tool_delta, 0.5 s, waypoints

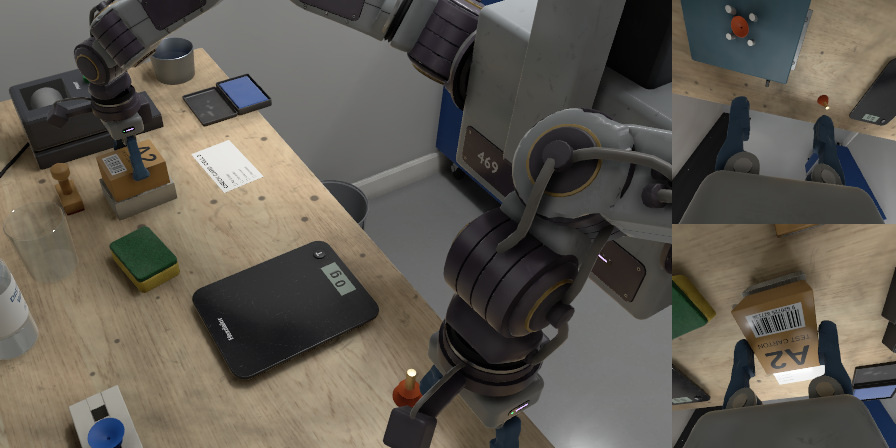R -323 655 830, 0 100 0, -54 0 84, 72. L 105 476 268, 0 100 0, -51 0 86, 72. Base. Camera 737, 0 69 72, 100 0 0

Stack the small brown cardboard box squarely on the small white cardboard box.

R492489426500500500500 L500500500 B500500500
